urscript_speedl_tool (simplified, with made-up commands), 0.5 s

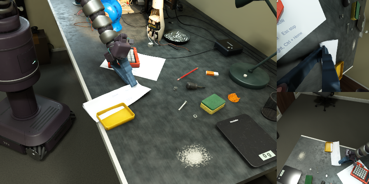R 32 702 881, 50 74 -44, 55 -67 -50, 0. Camera 713, 5 65 76, 100 -8 0

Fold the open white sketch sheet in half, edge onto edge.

speedl(in_tool([-0.003, 0.000, 0.000, -0.04, 0.00, 0.00]), a=5)
rq_move(255)
